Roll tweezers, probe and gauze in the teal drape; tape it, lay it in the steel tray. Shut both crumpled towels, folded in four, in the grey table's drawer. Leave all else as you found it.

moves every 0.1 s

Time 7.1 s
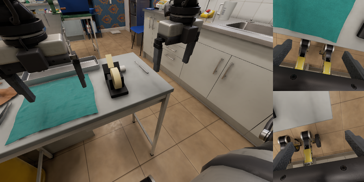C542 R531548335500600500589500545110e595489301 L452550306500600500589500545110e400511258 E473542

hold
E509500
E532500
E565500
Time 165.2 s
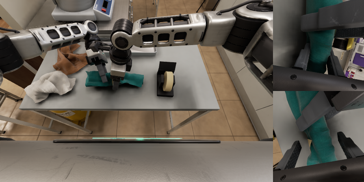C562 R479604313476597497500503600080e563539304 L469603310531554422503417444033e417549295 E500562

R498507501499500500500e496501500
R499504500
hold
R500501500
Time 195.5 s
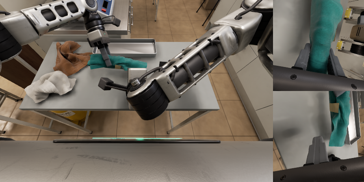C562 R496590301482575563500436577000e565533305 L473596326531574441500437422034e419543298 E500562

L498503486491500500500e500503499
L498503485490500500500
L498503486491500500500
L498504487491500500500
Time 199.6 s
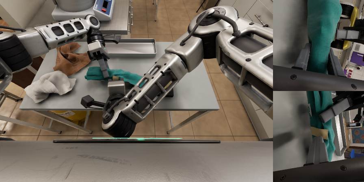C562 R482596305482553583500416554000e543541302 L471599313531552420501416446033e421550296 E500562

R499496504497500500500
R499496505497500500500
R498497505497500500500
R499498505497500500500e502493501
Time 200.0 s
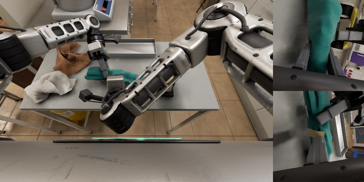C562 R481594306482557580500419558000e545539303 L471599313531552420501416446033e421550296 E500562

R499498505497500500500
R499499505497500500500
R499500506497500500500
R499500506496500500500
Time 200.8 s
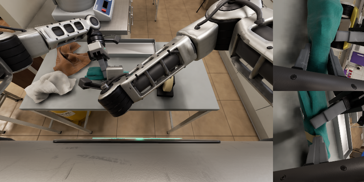C562 R480594311483565574500425566000e550537304 L471600313531552420501416446033e421550296 E500562

hold
hold
hold
R500501500
hold
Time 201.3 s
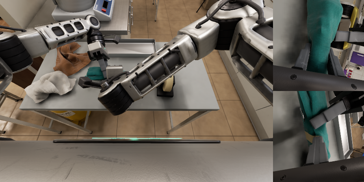C562 R480594311482566573500426567000e550537304 L471600313531552420501416446033e421550296 E500562

R500501501
hold
R500501501
hold
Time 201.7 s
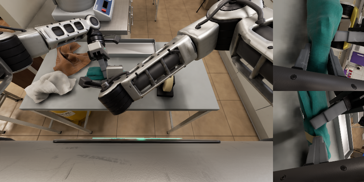C562 R480595311482566573500426567000e550537304 L471600313531552420501416446033e421550296 E500562

R500501501
hold
R500501501
hold
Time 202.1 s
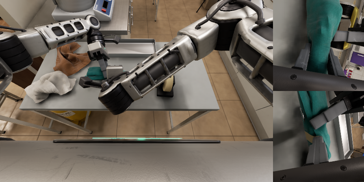C562 R480595312482566573500426567000e550537304 L471600313531552420501416445033e421550296 E500562

R499501502 L500499500500500499500
hold
R500501501
R500502501
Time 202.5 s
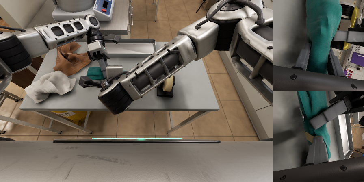C562 R480595312482566573500426567000e550537304 L471600313531552421501416445033e421550296 E500562

hold
R499502502
hold
R500502502
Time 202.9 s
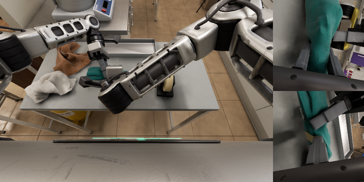C562 R480595312482566573500426567000e550537304 L471600313531553421501416445033e421550296 E500562

R500502502
hold
R499502503
R500500500 L500500500500500500500
hold
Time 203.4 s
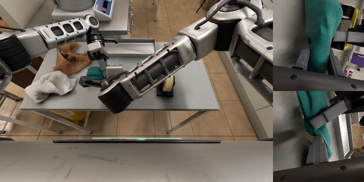C562 R480595312482566573500426567000e550537304 L471600314531553421502417445033e421550296 E500562

hold
hold
hold
hold
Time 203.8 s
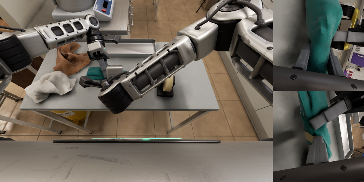C562 R480596312482566573500426567000e550537304 L471600313531553421502417445033e421550296 E500562

hold
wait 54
R500501501
R500502502
hold
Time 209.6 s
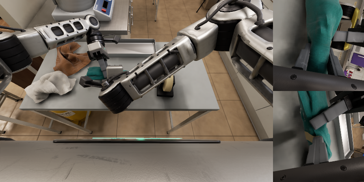C562 R480596312482566573500426567000e550537304 L471600314531553421502417445033e421550296 E500562

R499501502
hold
hold
R500501501
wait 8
R500500500
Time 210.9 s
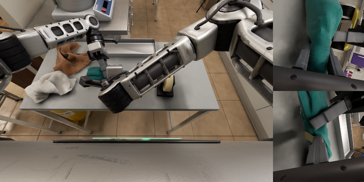C562 R480596313482566573500426567000e550537304 L471600314531553421503417445033e421550296 E500562

R501499498
R501497495
R502495492
R503494490
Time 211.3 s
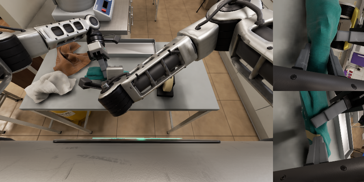C562 R480594310482566573500426567000e550537304 L471600313531553421502417445033e421550296 E500562

R504493489
R506494492
R507495495499500499500
R508496497497500499500
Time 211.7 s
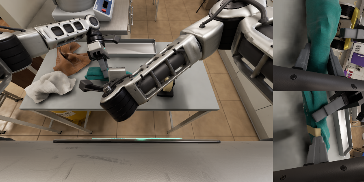C562 R483592307483567572499426568000e551536304 L471600313531553421502417445033e421550296 E500562

R508496498495500500500
R510497498495500500500
R511498498495500500500
R512498498494500500500
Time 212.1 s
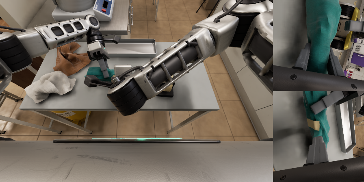C562 R487591306482572568499431573000e557535305 L471600313531553421502417445033e421550296 E500562

R513497499495500500500
R515498499495500500500
R515499499495500500500
R514499499496500500500
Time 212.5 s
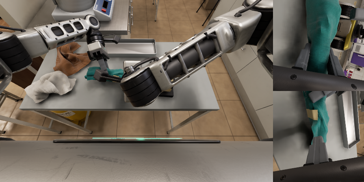C562 R494590305482577561499438578000e566534305 L471600313531553421502417445033e421550296 E500562

R512500499496500500500
R508500499497501500500e509496499
R505500499e505496500
R503500500499500500500
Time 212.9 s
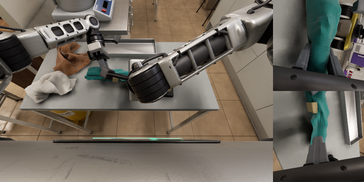C562 R497590305483579558500441581000e570532304 L471600313531553421502417445033e421550296 E500562

hold
hold
hold
L500499500500500500507
hold
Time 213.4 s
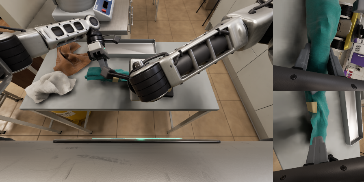C562 R498590305483580558500441581000e571532304 L471600313531553421502417445033e421550296 E500562

hold
L500500500
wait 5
L500499501
L500499502501500500500
L501499503502500499500
L501498503503500499500
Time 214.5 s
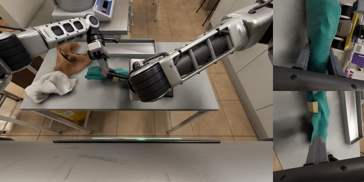C562 R498590305483580558500441581000e571532304 L471600314531554422501417444033e421550296 E500562

L500497505504500500500
L501496507504500500500
L502496509505500500500
L502496510507500500500
